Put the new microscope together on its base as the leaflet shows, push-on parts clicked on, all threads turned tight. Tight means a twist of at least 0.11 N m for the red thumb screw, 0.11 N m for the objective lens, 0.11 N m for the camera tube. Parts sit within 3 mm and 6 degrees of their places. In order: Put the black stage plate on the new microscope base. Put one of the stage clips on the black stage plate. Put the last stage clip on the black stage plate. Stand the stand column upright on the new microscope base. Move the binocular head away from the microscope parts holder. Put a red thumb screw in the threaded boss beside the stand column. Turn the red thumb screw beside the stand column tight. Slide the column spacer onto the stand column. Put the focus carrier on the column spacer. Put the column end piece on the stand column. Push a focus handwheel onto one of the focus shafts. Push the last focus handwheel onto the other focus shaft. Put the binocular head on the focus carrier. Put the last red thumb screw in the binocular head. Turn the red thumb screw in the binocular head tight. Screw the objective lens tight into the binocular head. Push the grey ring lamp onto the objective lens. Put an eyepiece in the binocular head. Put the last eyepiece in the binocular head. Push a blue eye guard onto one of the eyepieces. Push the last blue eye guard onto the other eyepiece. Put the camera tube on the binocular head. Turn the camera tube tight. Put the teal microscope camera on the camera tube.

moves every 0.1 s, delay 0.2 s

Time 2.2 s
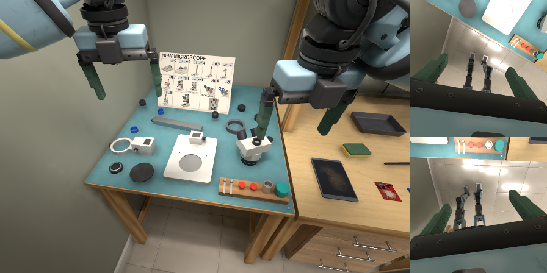C544 R539558319499600500600501509110e606538302 L459555344500600499599500510110e405526295 E494543

hold
hold
B501499500
B505494500
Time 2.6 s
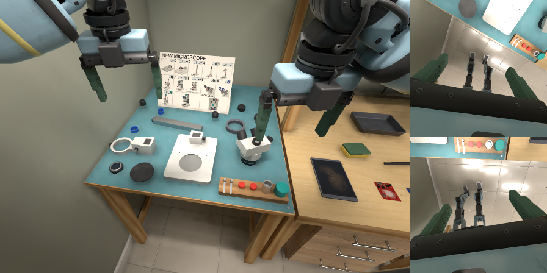C544 R539558319499600501600501509110e606538302 L459555344500600499599500510110e405526295 E494543

B511486501
R502500502 B517479501
B522473501
B525470501
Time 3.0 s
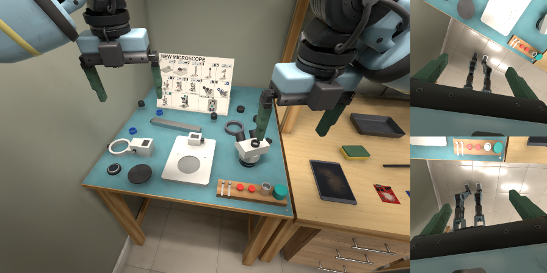C544 R539558319500600501600500509110e607538302 L459555344501600500599499510110e406526296 E494543

B525469501
B524470501
B521473501
B517479501
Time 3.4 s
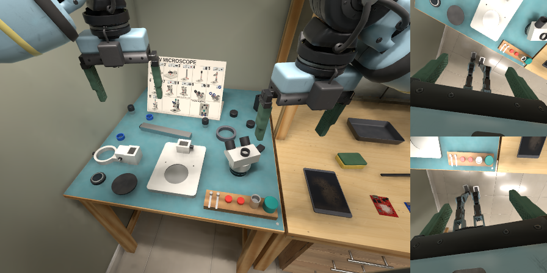C544 R539558319499600501600501509110e606537302 L459555344500600500599500510110e405526295 E494543

B511487500
B505495500
hold
hold
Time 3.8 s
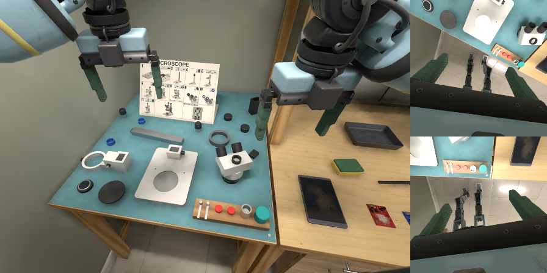C544 R539558319499600500600501509110e606537301 L458555344500600499599500510110e404526294 E494543

hold
hold
hold
hold
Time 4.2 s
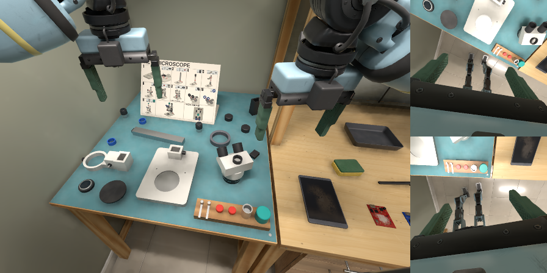C544 R539558319499600501600501509110e606538302 L459555344500600500599500510110e405526295 E494543

hold
hold
hold
L495511500500499500500e493501497
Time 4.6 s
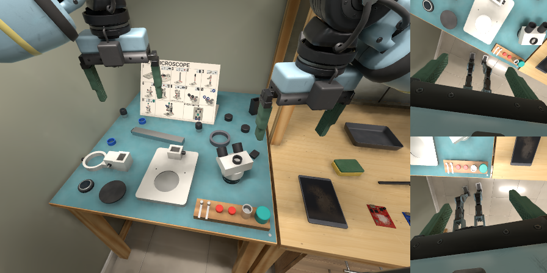C544 R539558319499600501600501509110e606537302 L459554344500600500599500510110e405526295 E494543

L490521500500498500500e486501494
L486526501500498500500e483500492
L486527501500498500500e485502493
L487526500500498500500
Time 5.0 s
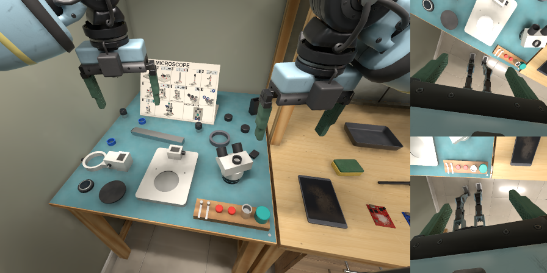C544 R539558319499600501600501509110e606538302 L455562344500600500599500512110e400526293 E494543

L488527500500498500500
L487528501500498500500
L486527501500498500500
L486527500500498500500
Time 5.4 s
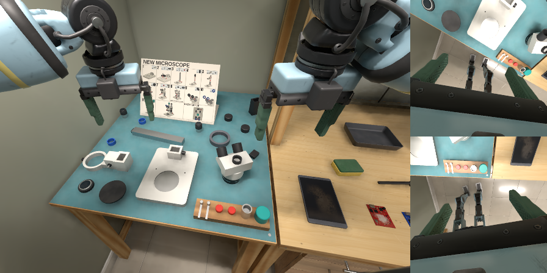C544 R539558319499600501600501509110e606538302 L449574344500600500599500515110e395531291 E494543

L487527500500497500500
L487527501
L487527501500498500500
L487527500500498500500
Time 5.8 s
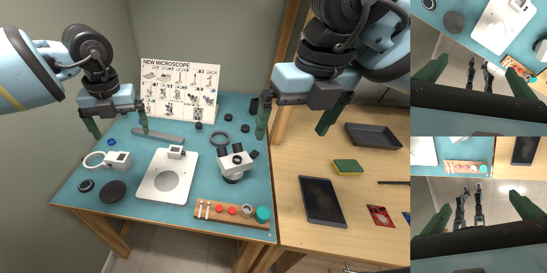C544 R539558319499600501600501509110e606538302 L443586344500600500598500519110e390538289 E494543

L487527500500498500500
L487526501500498500500
L487526501500498500500
L488526500500498500500
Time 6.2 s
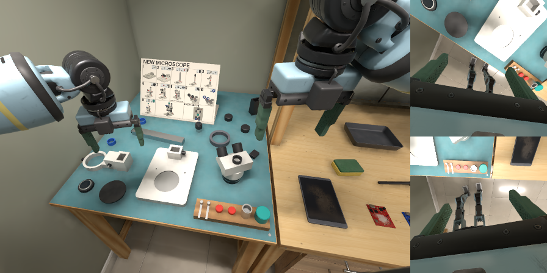C544 R539558319499600501600501509110e606538302 L438598345500600499598500522110e387543287 E494543

L488525500501497500500
L487526500
L487526501500498500500
L487527501500498500500
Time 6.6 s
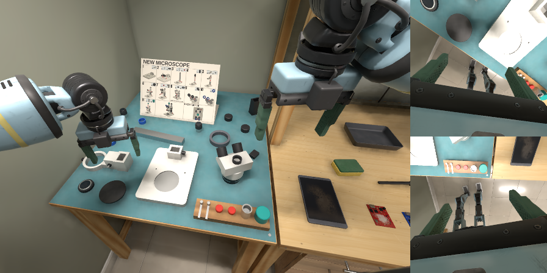C544 R539558319499600501600501509110e606538302 L432609345500600500597500525110e384549285 E494543

L487526501500498500500
L487526500500498500500
L487527500500497500500
L487527501
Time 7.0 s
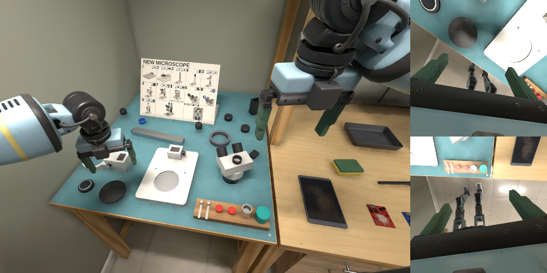C544 R539558319499600501600501509110e606538302 L426621345500600500596500528110e382554283 E494543

L487527501500498500500
L487527500500498500500
L487527500501498500500
L487528500501498500500
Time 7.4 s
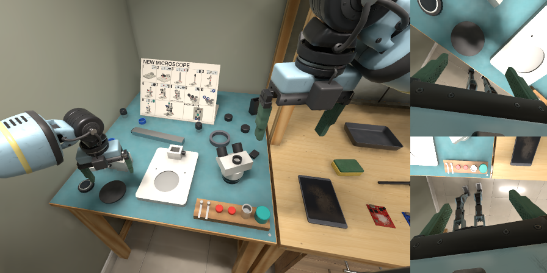C544 R539558319499600501600501509110e606538302 L421633345500600499595500531110e382559281 E494543

L486528501500497500500
L488525501
L491519500500499500500
L495510500
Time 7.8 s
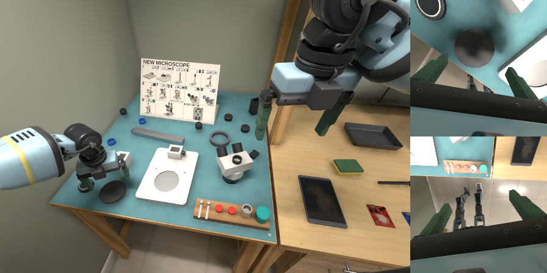C544 R539558319499600501600501509110e606538302 L415645345500600500594500534110e382565280 E494543

L499503500
hold
hold
L499510501500499500500
